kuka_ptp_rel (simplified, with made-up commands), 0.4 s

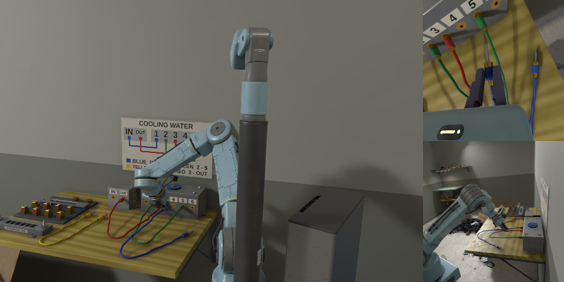R joints -125 -50 -119 110 -118 95 -74, 530 -240 98, 4 -64 -77, -100 -4 -1, 15. Torso joints 538. Base. Camera -357 754 636, 55 -81 -20, -82 -57 2

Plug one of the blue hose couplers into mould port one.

PTP_REL {A1 -8.93, A2 -6.21, A3 -2.34, A4 -17.43, A5 -2.03, A6 -3.51, A7 -14.34}
GRIP(0.3)
SET_torso({t1 -1.2})
